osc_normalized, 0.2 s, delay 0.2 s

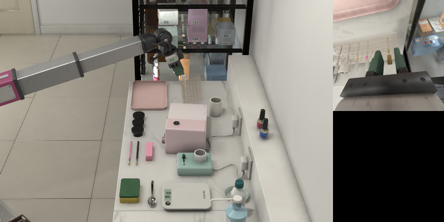R 459 970 83, 28 30 -91, -72 69 0, 28. Camera 1889 -554 1145, -60 61 -52, 71 70 0

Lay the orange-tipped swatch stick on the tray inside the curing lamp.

[-0.001, 0.000, 0.001, 0.000, 0.000, 0.000, 0.81]
